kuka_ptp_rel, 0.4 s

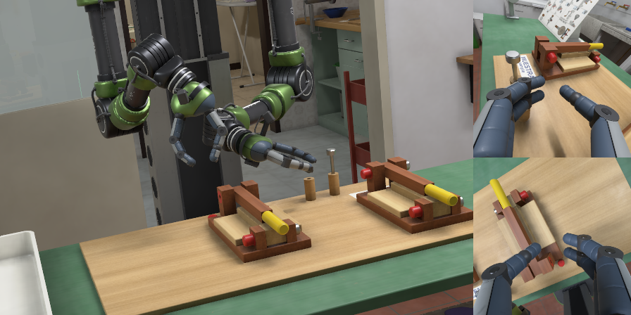R joints -8 -4 130 29 -85 121, 495 -123 185, 36 -6 -93, -36 -93 -8, 31, tips 0 -25 146, 12 24 146, -12 24 147. L joints -52 -11 101 -77 -70 -164, 441 122 106, 48 79 -39, 88 -47 12, 21, tips 0 19 145, 12 -19 147, -12 -18 147. Torso joints 705. Base. Camera 2006 -485 586, -93 27 -26, 30 95 -12

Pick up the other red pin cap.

R: PTP_REL {A1 -4.67, A2 -11.83, A3 3.83, A4 -1.74, A5 10.85, A6 -16.30}
R: GRIP(31.1)
L: PTP_REL {A1 -8.56, A2 -5.59, A3 -5.29, A4 -10.11, A5 -5.85, A6 0.90}
L: GRIP(20.5)
